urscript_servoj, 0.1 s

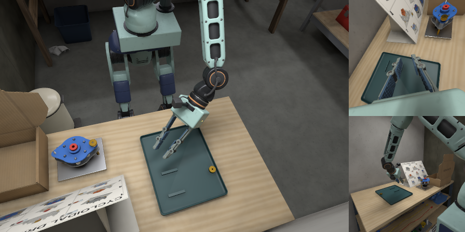R joints -28 40 -16 105 -59 41 -56, 596 -39 116, 35 -62 -71, -87 -50 0, 33. Torso joints 364. Base. Camera 905 -142 806, -51 21 -83, 27 96 8
servoj([-0.4930, 0.7009, -0.2752, 1.8358, -1.0214, 0.7076, -0.9697])
rq_move(194)
set_torso([0.364])
set_base([0.000, 0.000, 0.0000])

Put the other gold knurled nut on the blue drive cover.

servoj([-0.5210, 0.7707, -0.2236, 1.7062, -0.9509, 0.7988, -0.9855])
